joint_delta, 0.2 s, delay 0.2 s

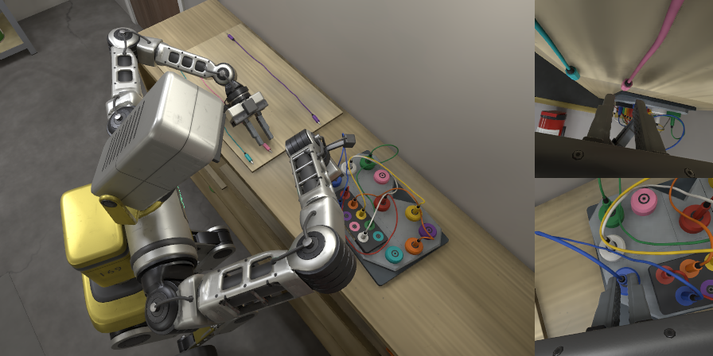R joints 122 14 -114 101 87 -62 82, 494 0 81, 51 6 -86, 12 -99 0, 11. L joints 107 87 -117 125 -43 40 -65, 373 189 44, 25 -82 -51, 96 29 1, 24. Torso joints 243. Base. Camera 157 -435 928, 17 48 -86, 94 -35 -1

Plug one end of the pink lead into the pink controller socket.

R492498495504487505512489 L473497487499499470475500 B500500500
